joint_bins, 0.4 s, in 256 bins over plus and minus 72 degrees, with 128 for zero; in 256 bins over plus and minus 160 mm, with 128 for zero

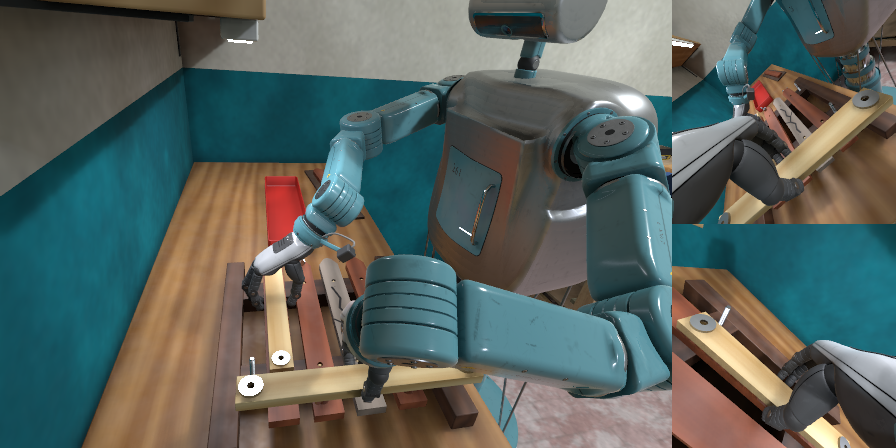R joints 83 -14 -94 57 41 -74 82, 567 122 66, 0 0 -100, 100 -3 0, 43, tips 15 18 124, 21 75 126, 4 76 125. L joints 56 52 -25 76 96 -104 -77, 483 371 150, 0 0 -100, 4 100 0, 30, tips 16 -23 124, 22 -68 125, 5 -69 125. Torso joints 284. Base. Camera 614 654 520, -24 -85 -47, -97 23 8

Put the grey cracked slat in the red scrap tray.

129 128 129 129 128 127 128 119 128 128 128 128 128 128 128 128 128 128 128 128 128 128 128 128 41 128 128 128 128 128 128 128 128 128 128 128 128 128
